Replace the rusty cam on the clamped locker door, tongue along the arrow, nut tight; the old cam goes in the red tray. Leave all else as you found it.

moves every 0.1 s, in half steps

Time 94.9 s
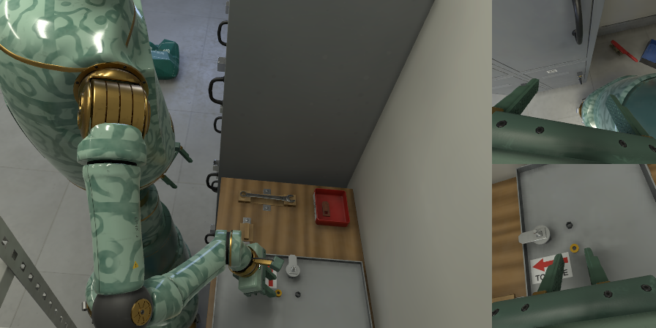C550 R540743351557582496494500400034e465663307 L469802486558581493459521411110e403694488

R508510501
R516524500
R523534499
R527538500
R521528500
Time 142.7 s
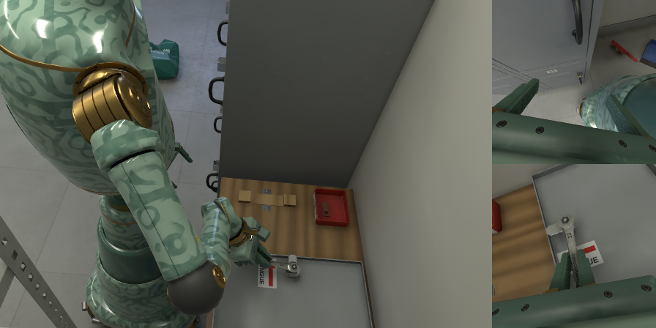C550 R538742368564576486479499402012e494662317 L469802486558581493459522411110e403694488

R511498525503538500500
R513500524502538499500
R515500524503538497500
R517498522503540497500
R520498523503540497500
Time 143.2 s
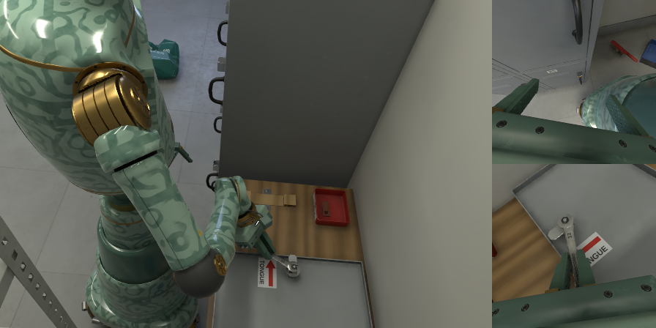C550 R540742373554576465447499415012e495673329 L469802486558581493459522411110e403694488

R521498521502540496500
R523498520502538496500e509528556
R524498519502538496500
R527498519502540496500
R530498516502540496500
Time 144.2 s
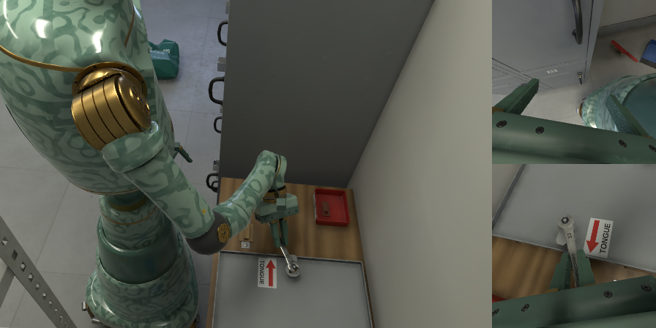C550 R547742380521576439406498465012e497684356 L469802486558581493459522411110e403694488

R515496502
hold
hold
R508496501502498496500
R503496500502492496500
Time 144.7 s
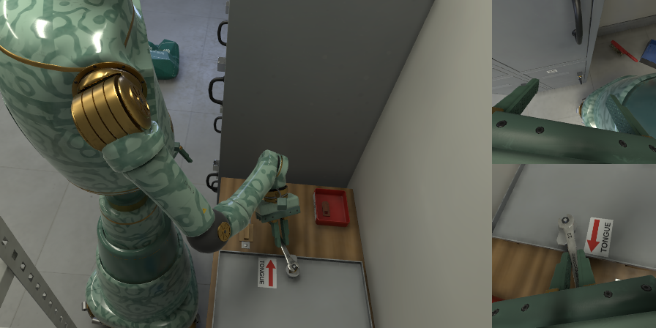C550 R547742381521576439406498466012e497684356 L469802486558581493459522411110e403694488

R496498498500488497500
R492498499499488498500
R493498501499492498500
hold
R497500505
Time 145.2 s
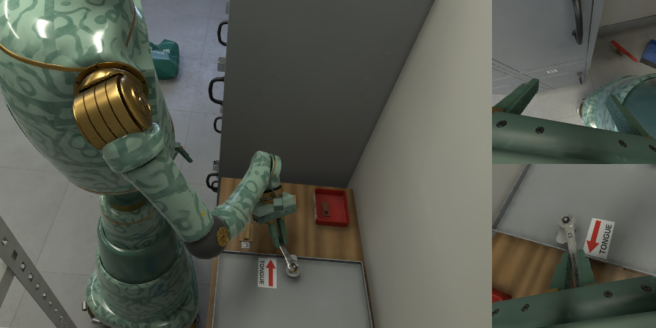C550 R546742381527576441409500459012e496684353 L469802486558581493459521411110e403694488

R492500509
R485498513500494500500
R478498511500488500500
R473498500500472500500
R470500484500454500500
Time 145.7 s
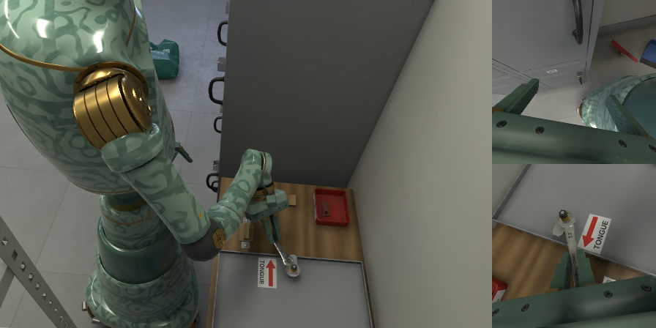C550 R542742383533576444414500449012e494684350 L469802486558581493459521411110e403694488

R467502471500444500500
R467502465501442502500
R473500463501442502500
R479500460500440500500e507430414
R483500456500440500500
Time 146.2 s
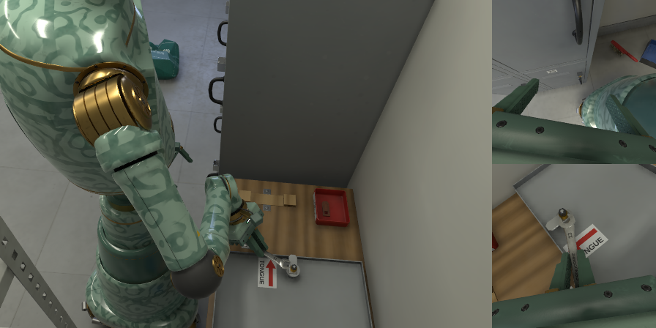C550 R534742374558576470454500411012e494670325 L469802486558581493459521411110e403694488

R487500458501442502500
R492500467500452500500
R497500476500468500500
R499500487500484500500
hold
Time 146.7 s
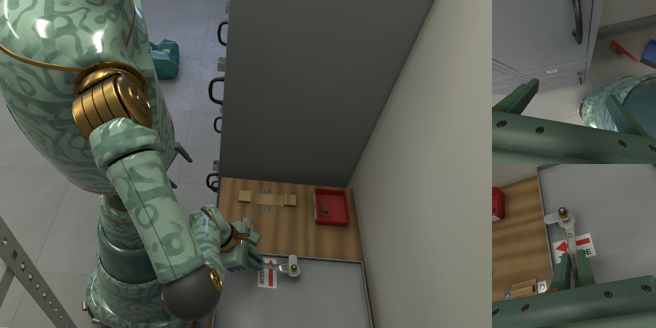C550 R532742366565576493490500401012e492656312 L469802486558581493459521411110e403694488

hold
hold
hold
R504498499500498500500
R509498498
R511498498500498500500
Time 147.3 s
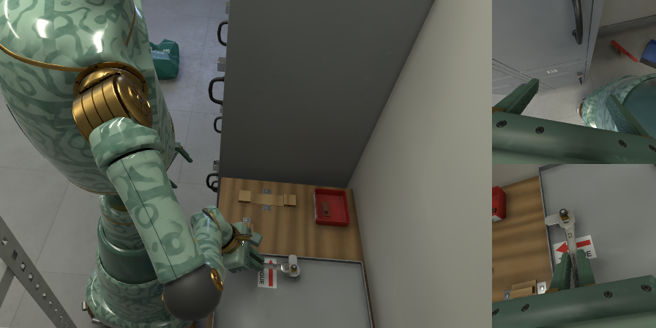C550 R534742366565576494491500400012e493656312 L469802486558581493459521411110e403694488

R514498498500498500500
R516500500
R520498501
R518500503
R513500502
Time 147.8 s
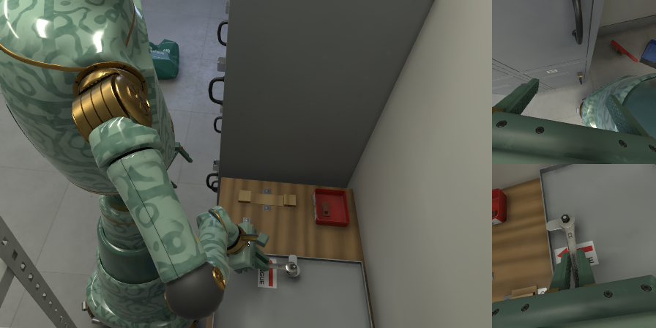C550 R537742366564576495492500400012e494655312 L469802486558581493459521411110e403694488

hold
hold
hold
R500498503500506500500
R501498507500514500500
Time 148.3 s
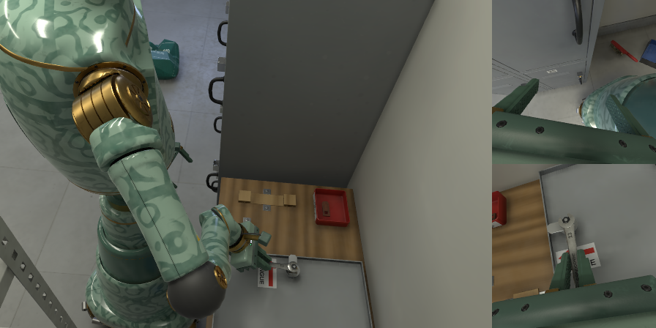C550 R538742366564576493489500401012e494656313 L469802486558581493459521411110e403694488

R503500513500522500500
R504500517500530500500
R507500520499534498500
R510498526502540499500
R512498529504542499500
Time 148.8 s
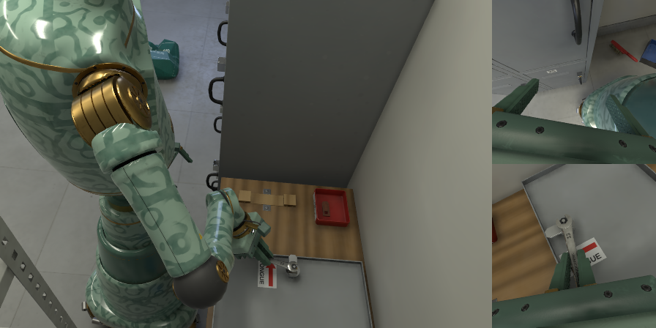C550 R538742370559576474462498407012e495665321 L469802486558581493459522411110e403694488

R515498529504542499500e512540550
R518498530503544497500e511538555
R519498528503544497500
R524498527505542496500
R525498526503542495500
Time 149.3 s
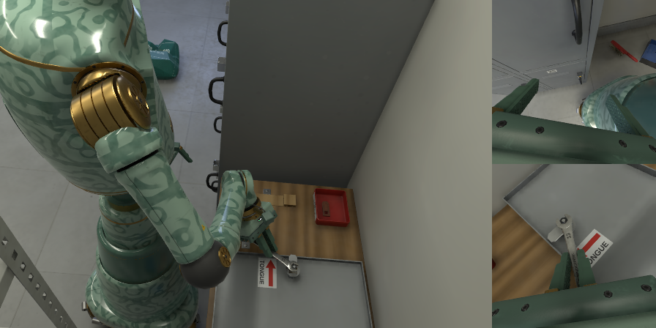C550 R541742375547576456433498425012e497674333 L469802486558581493459522411110e403693487

R527496524502544496500
R530496525502544496500
R533496522503542495500
R533496519503542495500
R534496518503542495500
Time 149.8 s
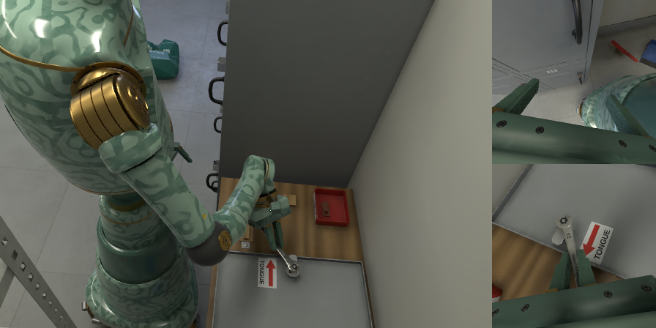C550 R544742379531576443414497449012e498681348 L469802486558581493459522411110e403693487

R537496515502542493500
R536496514502540493500
R533496511500536494500
R533496508500532494500
R532496506502528493500
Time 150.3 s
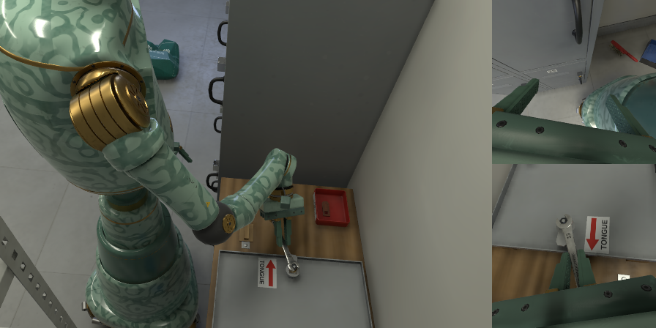C550 R548742381511576436402497478012e500682360 L468802486558581493459522411110e403693487

R531496505501526492500
R531496505501526492500
R532494504501522492500
R534494505501516492500
hold
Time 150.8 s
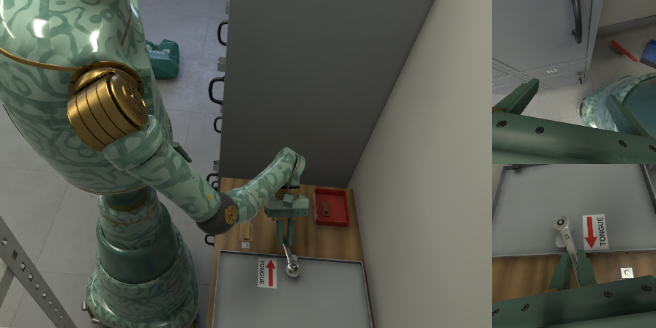C550 R549742381503575434400496491013e502682366 L468802486558581493459522411110e403693487

R508504501500498500500
hold
R510502502502506499500
R510500502
hold
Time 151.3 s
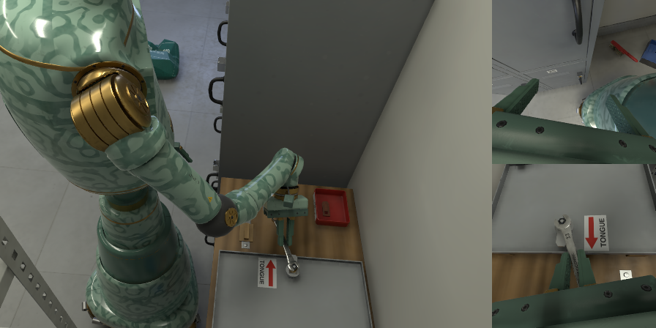C550 R549743381505575434401495486013e501682365 L469802486558581493459522411110e403693487

R510500502
R506500500
hold
R503498500
R502498499
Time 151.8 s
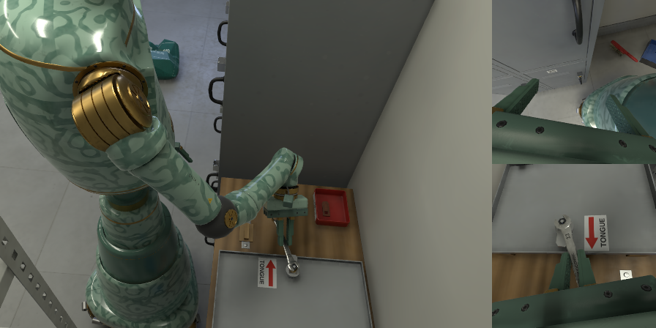C550 R549743381506575435401495486013e501683364 L469802486558581493459521411110e403693487

R499500498
R499498498500504497500
R497498500502496496500
R494498500503492495500
R493496498503490495500
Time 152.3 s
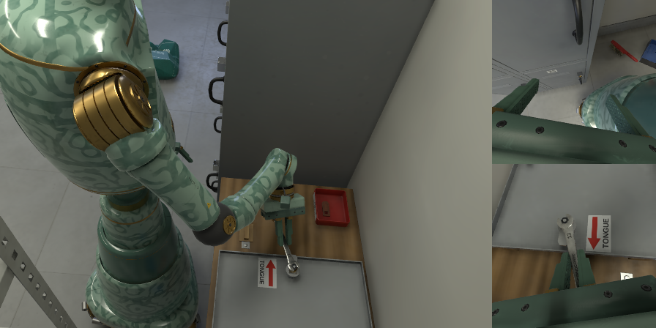C550 R549742381514577437403500477012e499683360 L469802486558581493459521411110e403693487

R492498499500492497500
hold
hold
hold
R494500502
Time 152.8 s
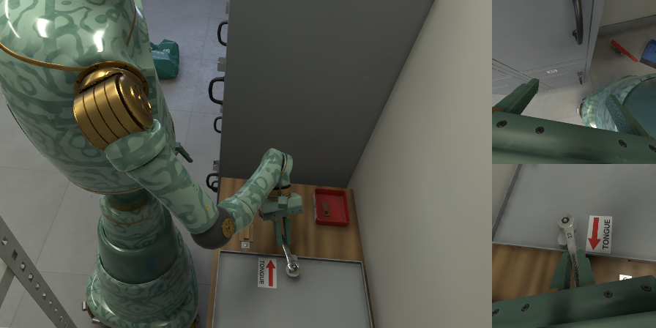C550 R548742381517576438403501474012e498683358 L469802486558581493459521411110e403693487

R492500507500502500500
R488500513
R485498516
R486500515
R489500509498500501500
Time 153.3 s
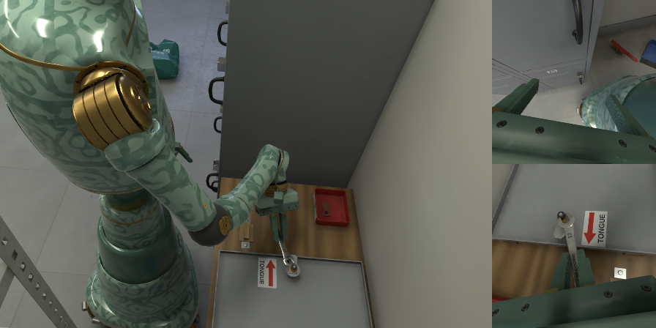C550 R546742385517576438403501475012e497684360 L469802486558581493459521411110e403693487

hold
R498500501
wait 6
R499500498
hold
hold
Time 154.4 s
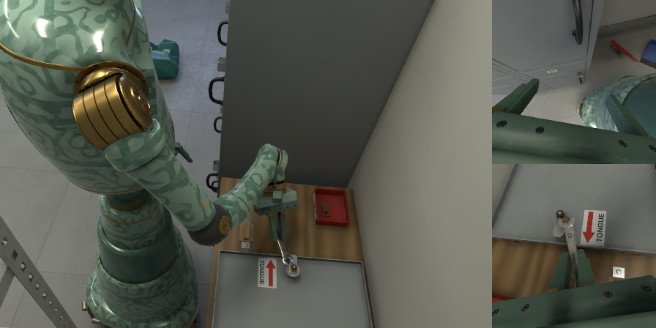C550 R545742385517576437403500474012e497685361 L469802486558581493459521411110e403693487

hold
R500492503500498500500
R499484508503494500500
R498482523505484503500
R498484537508472506500
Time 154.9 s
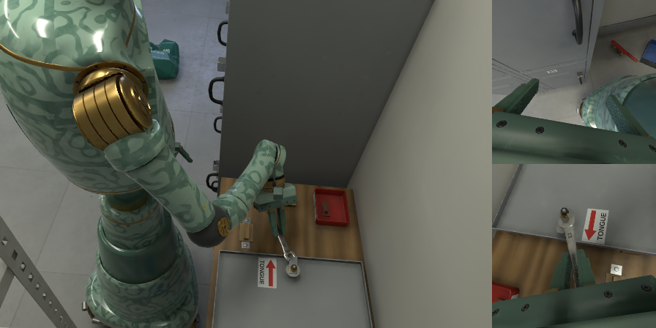C550 R545739388521578441406500465012e496685360 L469802486558581493459521411110e403693487

R498492552509458508500
R497500564509448508500
R498502568510444505500
R497502569508444503500
R497502569506444500500
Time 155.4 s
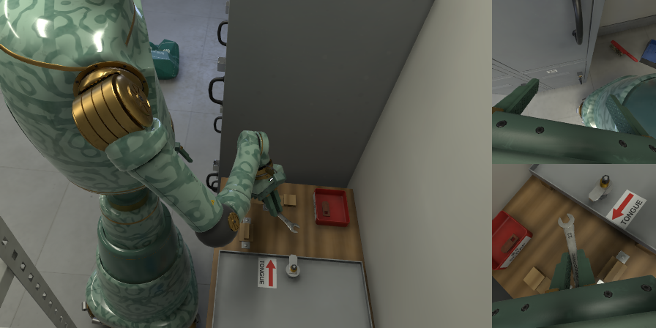C550 R545739406541583463434500425012e501681358 L469802486558581493459521411110e403693487

R497504569503444497500
R498510568500444494500
R498522568501446492500
R499542562498450489500e518490524
R498558555495456488500
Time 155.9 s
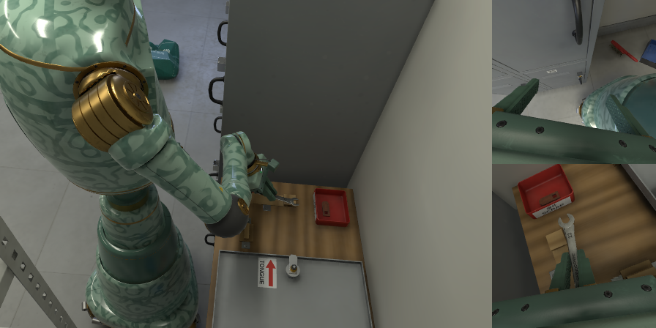C550 R544745423558580486475501403012e506678362 L469802486558581493459521411110e403694487

R499556541498468491500
R498544525499480493500
R499528511500490497500
R500514503
R500504500500500500500
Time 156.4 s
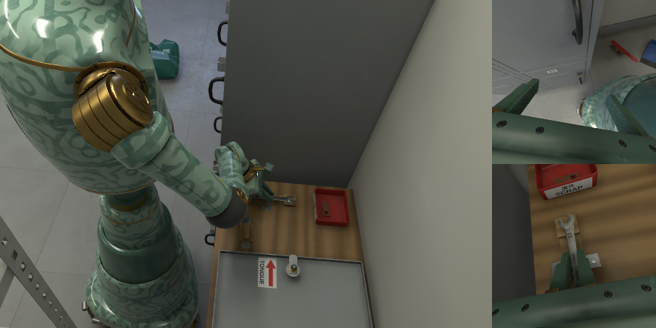C550 R544755429564577495492500400012e506679368 L469802486558581493459521411110e403694488

hold
hold
R500500500500500500528
hold
hold
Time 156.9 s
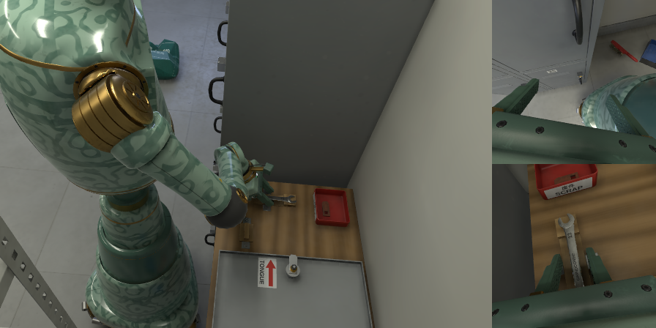C550 R544756429564577495492500400039e505679368 L469802486558581493459521411110e403694488

hold
R497498500
R494492500
R489484499
R480468501
R473452502
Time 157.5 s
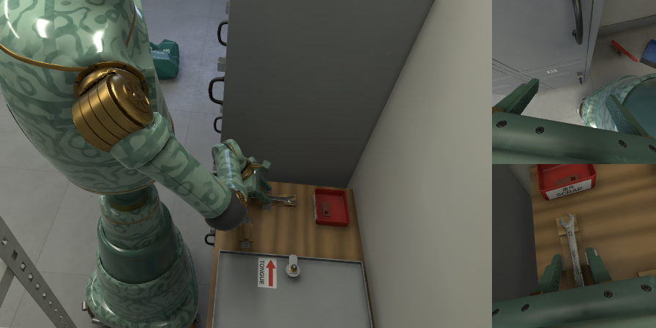C550 R542752429564577495492500400040e505679366 L469802486558581493459521411110e403694488

R470436502
R470422502
R474418501e498498483
R479424500e499498490
R484444500
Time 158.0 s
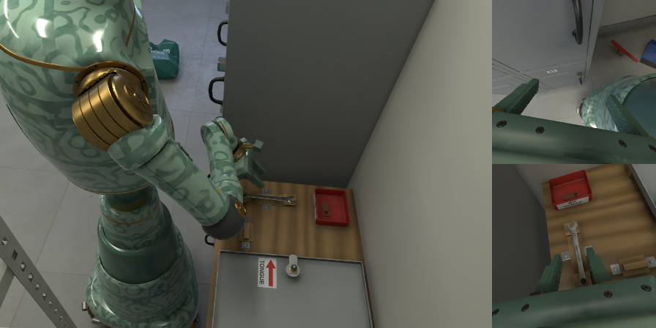C550 R535734430564577495492500400040e504679361 L469802486558581493459521411110e403693487

R490464501
R496482501
hold
hold
hold
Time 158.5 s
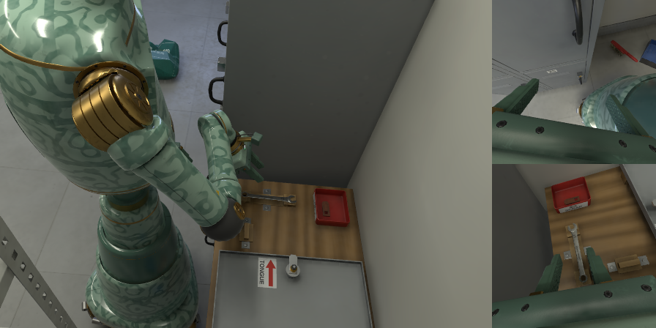C550 R533727430564577495492500400040e504680361 L469802486558581493459521411110e403693487

hold
hold
hold
hold
hold
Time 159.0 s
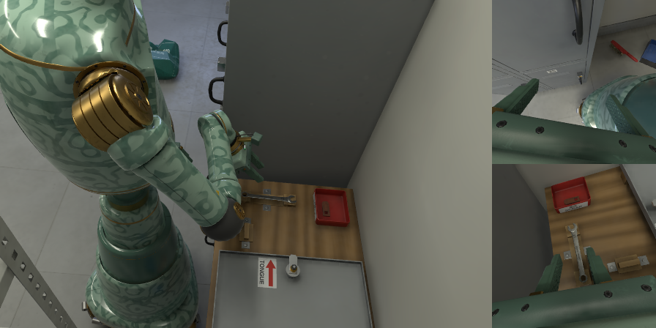C550 R533727430564577495492500400040e504680361 L469802486558581493459521411110e403693487

done
